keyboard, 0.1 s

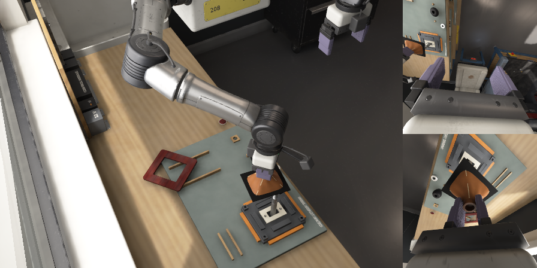R 110 866 618, 0 100 1, -35 1 -94, 25. L 317 652 860, 0 100 0, 90 0 44, 94. Camera 1096, -5 75 65, 100 7 0

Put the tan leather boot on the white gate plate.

R> d8 f9 s5 q2 x11
